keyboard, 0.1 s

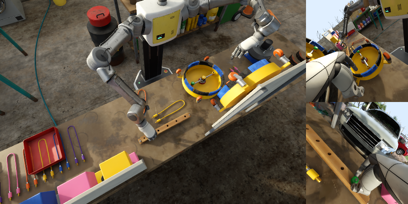R -12 981 246, 0 100 0, 69 0 -73, 12, tips 15 29 135, 17 68 136, 7 47 80, -11 43 71. L 575 786 740, -2 100 -3, 88 3 48, 35, tips 13 -15 133, 17 -86 135, 6 -47 80, -11 -43 71. Base. Camera 1024, 0 90 44, 100 0 0

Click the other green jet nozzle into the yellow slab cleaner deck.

R> x12 thumb 0 3 -1
